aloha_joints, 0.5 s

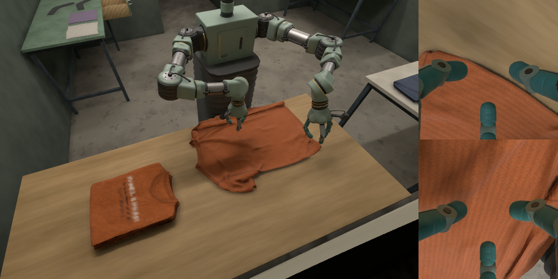R joints 93 33 -100 116 -118 92 71, 423 -102 123, -2 7 -100, -97 26 4, 48, tips 0 -32 146, 27 16 146, -28 16 146. L joints 92 26 -94 78 -138 94 -1, 671 180 175, 39 11 -91, 83 -48 30, 48, tips 0 32 147, 27 -16 146, -28 -16 146. Torso joints 370. Base. Camera 1026 -462 893, -58 20 -79, 36 93 -2
[1.603, 0.462, -1.637, 1.366, -2.417, 1.639, -0.023, 0.34, 0.000, 0.032, 0.147, 0.027, -0.016, 0.146, -0.028, -0.016, 0.146, 1.618, 0.569, -1.753, 2.028, -2.059, 1.606, 1.240, 0.34, 0.000, -0.032, 0.146, 0.027, 0.016, 0.146, -0.028, 0.016, 0.146, 0.370, 0.000, 0.000, 0.000]

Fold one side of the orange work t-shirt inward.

[1.604, 0.453, -1.639, 1.360, -2.418, 1.642, -0.023, 0.34, 0.000, 0.032, 0.146, 0.028, -0.016, 0.146, -0.028, -0.016, 0.146, 1.617, 0.575, -1.755, 2.026, -2.058, 1.605, 1.232, 0.33, 0.000, -0.032, 0.146, 0.028, 0.016, 0.146, -0.028, 0.016, 0.146, 0.370, -0.005, 0.059, 0.107]
